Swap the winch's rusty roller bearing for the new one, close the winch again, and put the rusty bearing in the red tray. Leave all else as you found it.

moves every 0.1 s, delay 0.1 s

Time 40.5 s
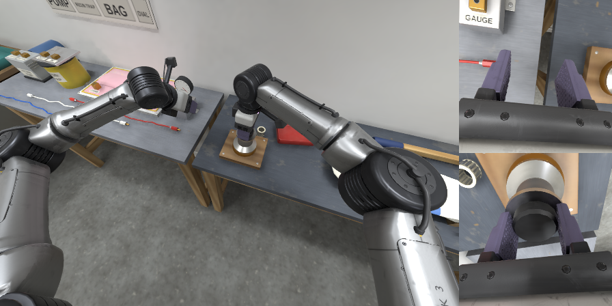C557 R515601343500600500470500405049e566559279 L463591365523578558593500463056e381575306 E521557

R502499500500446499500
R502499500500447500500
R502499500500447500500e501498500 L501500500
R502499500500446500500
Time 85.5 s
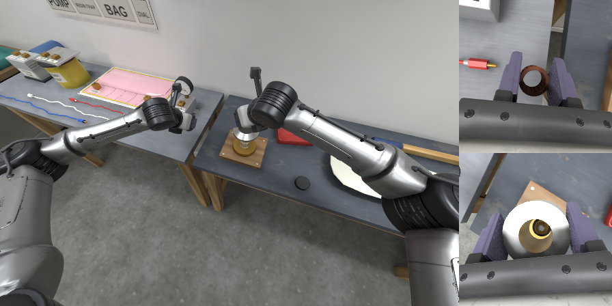C557 R514589347478578559594500535069e589565271 L462611365523578559593500464033e378582303 E521557

hold
R500500500
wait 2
R500499500
R500501500
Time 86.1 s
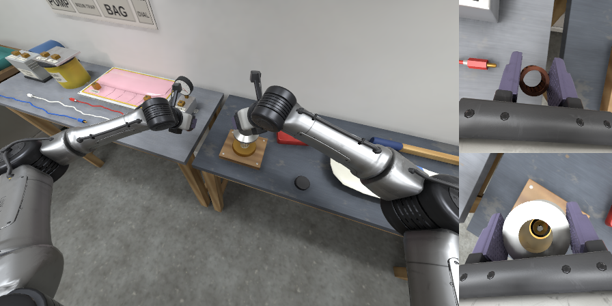C557 R514590347478578559594500535069e589567271 L462611365523578559593500464033e378582303 E521557

R500503500
R500504500
R500505500
R500505500
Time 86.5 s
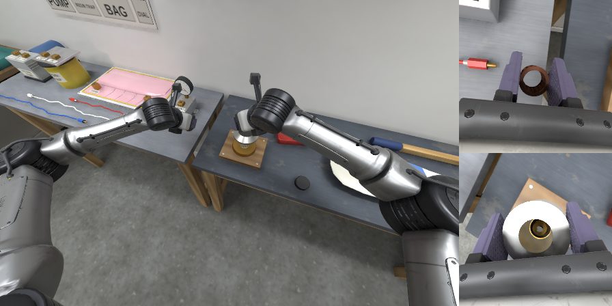C557 R514592347478578559594500535069e589568271 L462611365523578559593500464033e378582303 E521557

R501504500
R501504500
R500505500
R500505500
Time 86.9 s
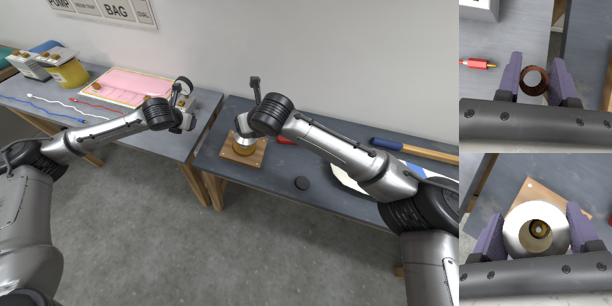C557 R514595347478578559594500535069e589569270 L462611365523578559593500464033e378582303 E521557

R500504500
R500504500
R500504500
R500504500
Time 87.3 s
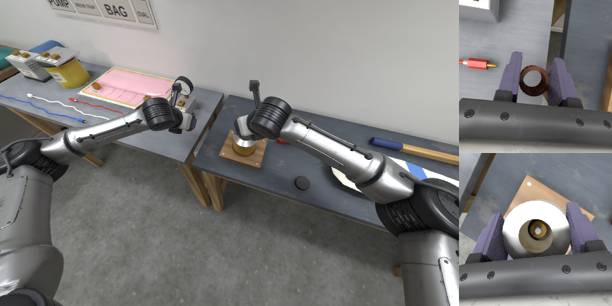C557 R514597347478578559594500535069e589571270 L462611365523578559593500464033e378582303 E521557

R500504500
R500504500
R500504500
R500504500
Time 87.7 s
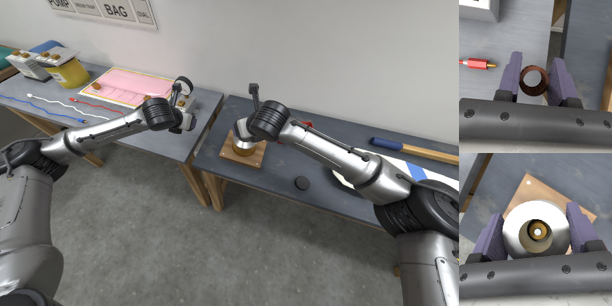C557 R514599347478578559594500535069e589572270 L462611365523578559593500464033e378582303 E521557

R500504500
R501504500
R501504500
R500504500
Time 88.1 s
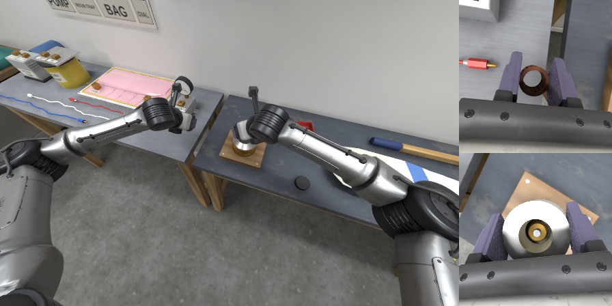C557 R514602347478578559594500535069e589573270 L462611365523578559593500464033e378582303 E521557

R500505500
R500505500
R500504500
R500504500
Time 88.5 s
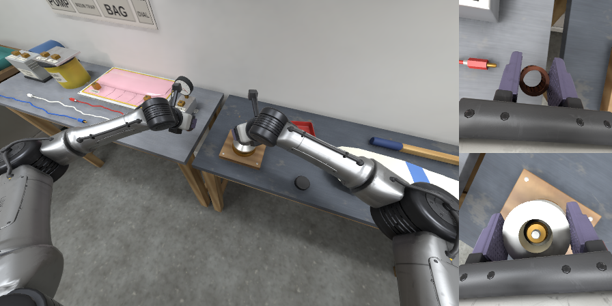C557 R514604347478578559594500535069e589575270 L462611365523578559593500464033e378582303 E521557

R500504500
R500504500
R500504500
hold
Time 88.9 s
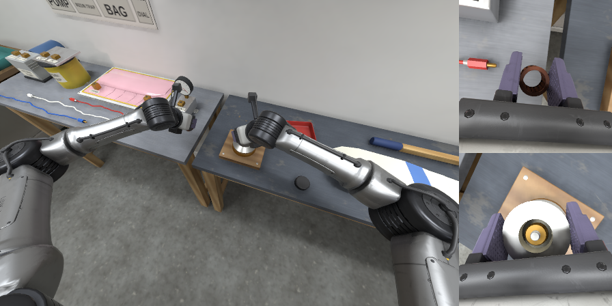C557 R514607347478578559594500535069e589576270 L462611365523578559593500464033e378582303 E521557

hold
R500501501500500500523
hold
hold
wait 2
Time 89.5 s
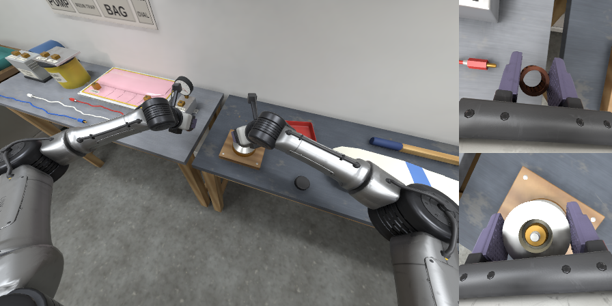C557 R514607347478578559594500535069e589576270 L462611365523578559593500464033e378582303 E521557

R500500500
hold
hold
R500497500
R500486500
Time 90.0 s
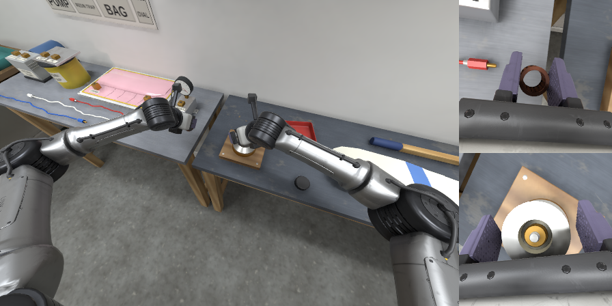C557 R514607347478578559594500535092e589577270 L462611365523578559593500464033e378582303 E521557

R501473499500500500478
R506469496
R513472491497501500500
R526482481492504500500e520484489
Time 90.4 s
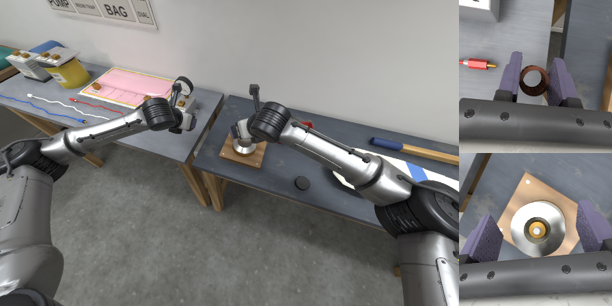C557 R515598346478578559594500535092e590571270 L462611365523578559593500464033e378582302 E521557

R537493472487506500500e528485483
R543502468484508500500e530491480
R543507467483509499500e527497480
R541511467483509498500
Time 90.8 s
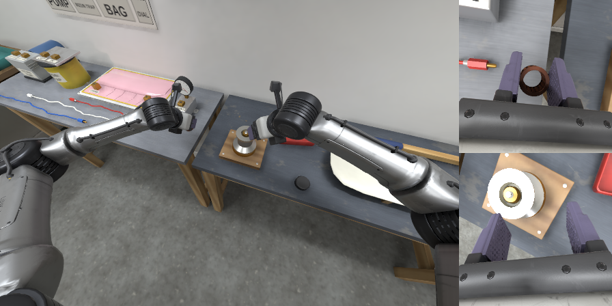C557 R529593335482586547596505527070e601565263 L462610365523578559593500464033e378582303 E521557

R540515468483510498500
R540519469483510497500
R540521470483510497500
R538525471483510496500
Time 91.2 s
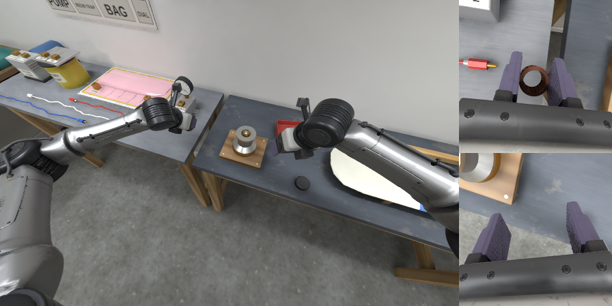C557 R547599321490596527599507511070e611566254 L462611365523578559593500464033e378582303 E521557

R535530472484510496500
R529536476486509496500
R523538481489507496500
R513530489493504497500e504509494
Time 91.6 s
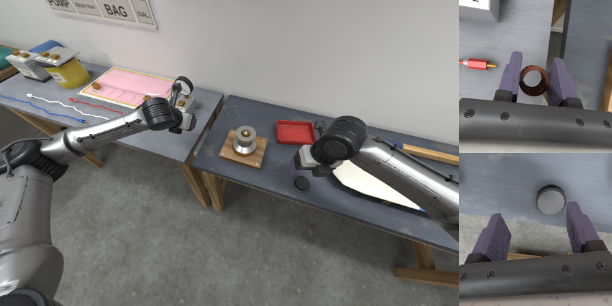C557 R561611310497600506600503496070e618571247 L462611365523578559593500464033e378582303 E521557

R506519496
R501508500
R500503500
hold
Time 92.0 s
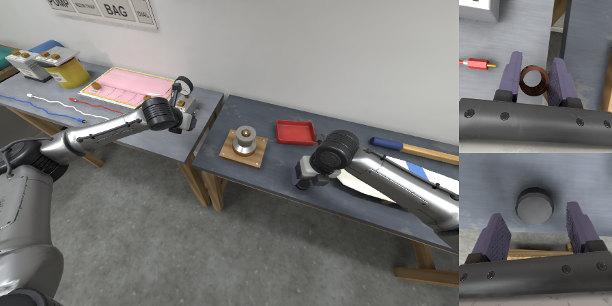C557 R565620307500600500600500492070e619574245 L462611365523578559593500464033e378582303 E521557

hold
R500509500
R499518501500500500460
R499518500500500500460
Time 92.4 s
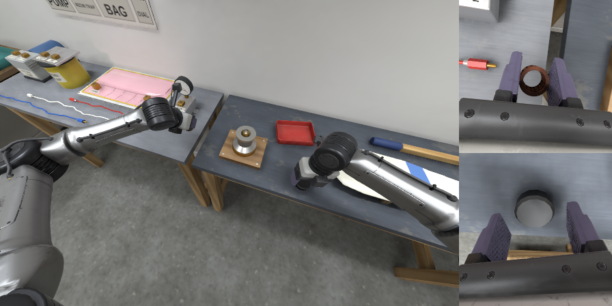C557 R565623307500600500600500492070e618574245 L462611365523578559593500464033e378582303 E521557

R500512500500500500460
R501507500
R500503500500500500460
R500500500500500500460
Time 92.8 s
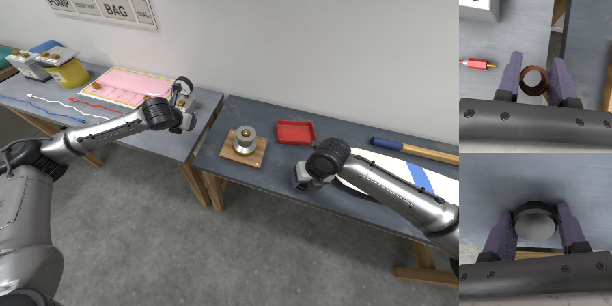C557 R565628307500600500600500492050e618577245 L462611365523578559593500464033e378582303 E521557

R500500500500500500490
R500500500500500500490
R500500500500500500490
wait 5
R499486501
R497472502
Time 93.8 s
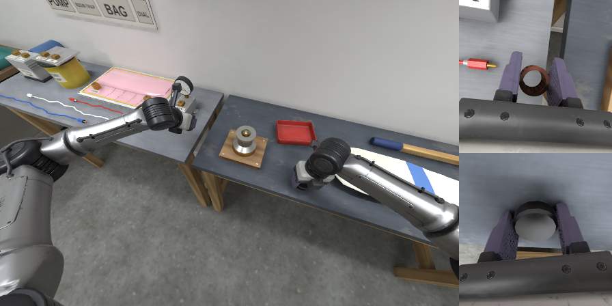C557 R565628307500600500600500492049e618577245 L462611365523578559593500464033e378582303 E521557

R490460508500497500500
R481456515500494500500
R472459521500492500500
R467465524500492500500e472478530
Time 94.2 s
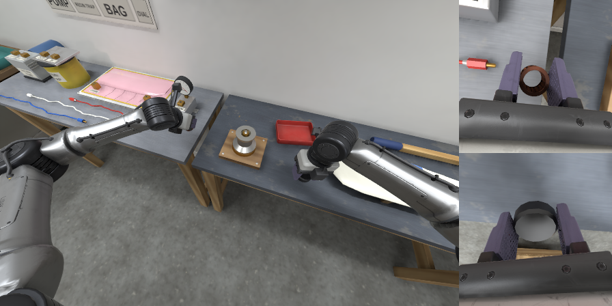C557 R560613310500600500600500497049e615570250 L462611365523578559593500464033e378582303 E521557

R463471527500492500500e467481531
R461475529500492500500e462484531
R459480530501491500500e460487529
R458484531501491500500e457489527
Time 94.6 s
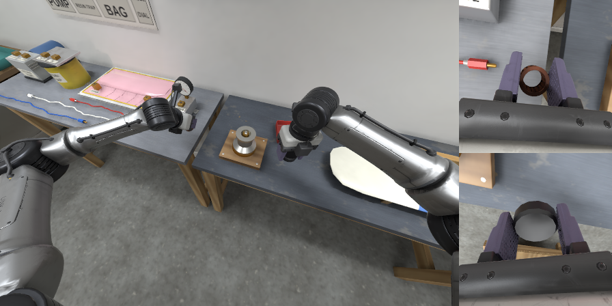C557 R545600322500600499600500509049e601563263 L462611365523578559593500464033e378582303 E521557

R457487532501492500500
R457492532500492500500
R459499530501493500500
R463505527501495500500
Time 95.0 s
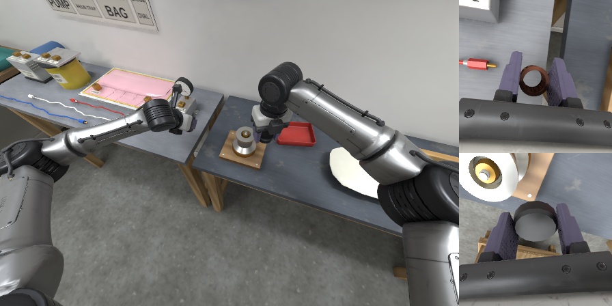C557 R527595335500600499598500522049e580560275 L462612365523578559593500464033e378583302 E521557

R476509518501497500500
R489511509
R498508503
R501503500500500500500
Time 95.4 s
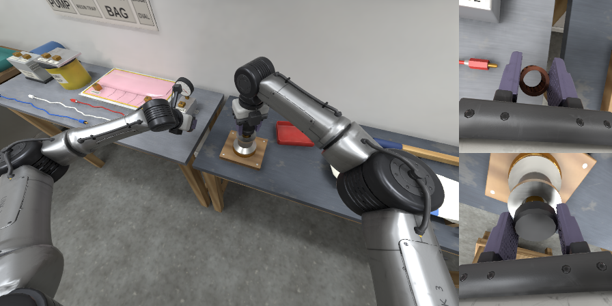C557 R516597343500600500596500527049e566561279 L462612365523578559593500464033e378583302 E521557

R500500500
hold
R500501500
R501504500
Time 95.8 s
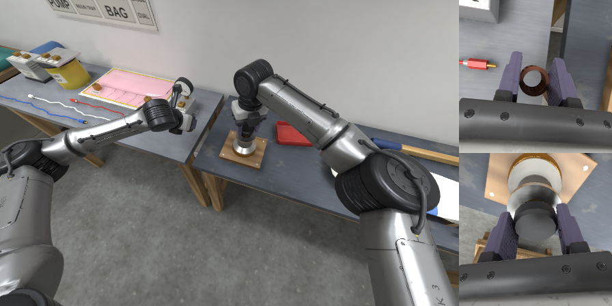C557 R516599343500600500596500527049e566561279 L462612365523578559593500464033e378583302 E521557

R501507500
R500507501
R499506501
R499505500
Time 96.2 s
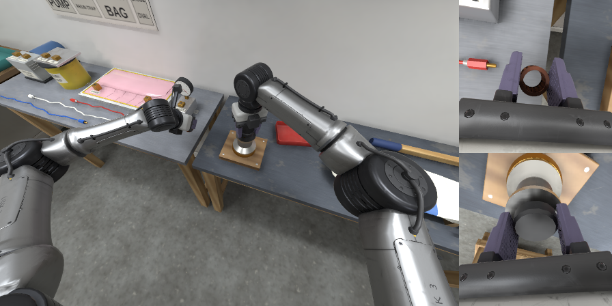C557 R516601343500600500596500527049e566562279 L462612365523578559593500464033e378583302 E521557

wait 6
R499504499
R499504500
hold
R499503501
